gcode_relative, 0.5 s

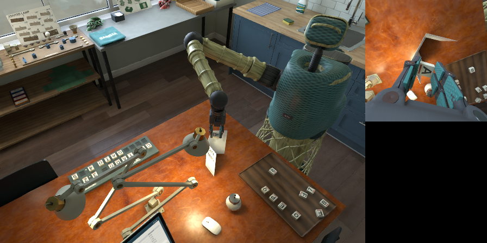R 614 -212 289, 0 1 -100, -61 80 1, 35. Base. Camera 1390 314 1301, -50 -50 -71, -68 73 -3

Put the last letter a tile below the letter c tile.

G91 G1 X42.1 Y-126.6 Z-1.8 A-0.3 B0.0 C-10.1 S21.5
